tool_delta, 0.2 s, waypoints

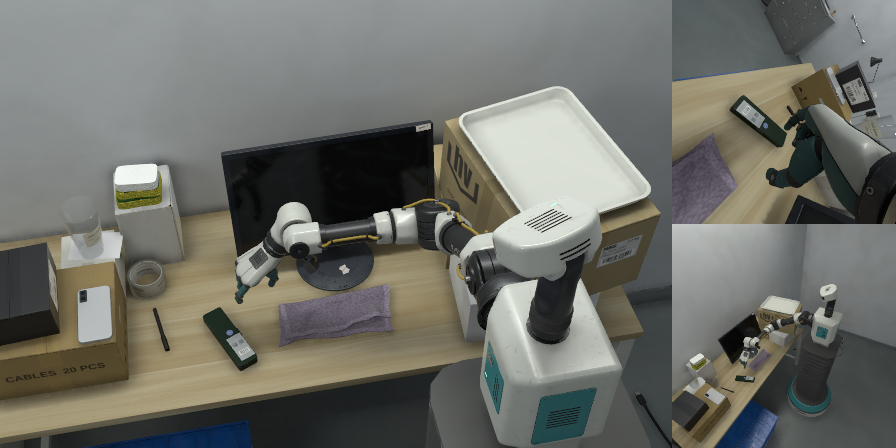R -230 1694 1341, -11 98 17, -83 0 -56, 47, tips 15 5 123, 15 89 124, 7 43 74, -10 40 66, -22 39 59. Camera 1828, -2 74 67, 100 3 0

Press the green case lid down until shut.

done
